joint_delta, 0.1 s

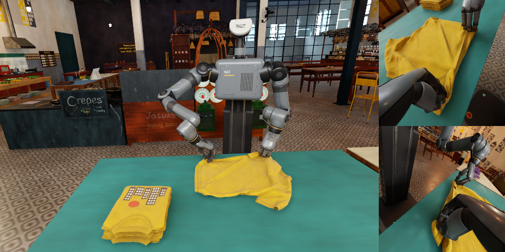R joints 35 52 -51 99 99 -77 -68, 441 -146 829, -16 -4 -99, -35 94 2, 0, tips 18 43 121, 25 58 124, 6 60 124, -13 54 121. L joints -18 16 -21 132 21 -95 15, 333 149 834, -47 -13 -87, -86 28 42, 0, tips 15 -47 121, 24 -56 125, 6 -58 125, -13 -50 121. Torso joints 700. Base. Camera 1487 41 1367, -92 -24 -32, -24 97 -3

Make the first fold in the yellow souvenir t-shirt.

Rt504526486i499482493m500489495r500500500 L501500500501500498500500t506474485i498520490m500512494r500500500 B500500500
